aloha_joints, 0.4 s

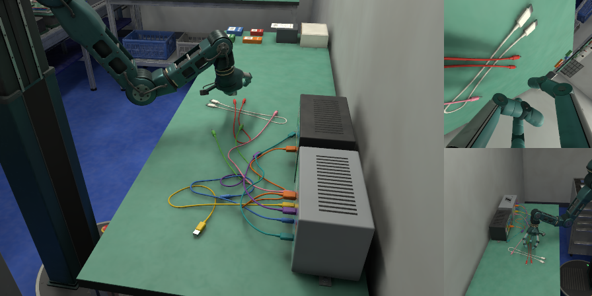R joints -22 24 98 8 -111 -60, 497 292 941, 14 77 -62, -4 63 78, 42, tips 0 30 107, 25 14 152, -25 15 153. Torso joints 690. Base. Camera 660 -893 1488, -15 82 -56, 98 18 -1
[-0.390, 0.425, 1.710, 0.136, -1.934, -1.042, 0.28, 0.000, 0.030, 0.107, 0.025, 0.014, 0.152, -0.025, 0.015, 0.153, 0.690, 0.000, 0.000, 0.000]

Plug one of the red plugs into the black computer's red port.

[-0.472, 0.577, 1.425, 0.119, -1.917, -1.252, 0.28, 0.000, 0.030, 0.106, 0.025, 0.015, 0.153, -0.025, 0.014, 0.153, 0.690, 0.000, 0.000, 0.000]
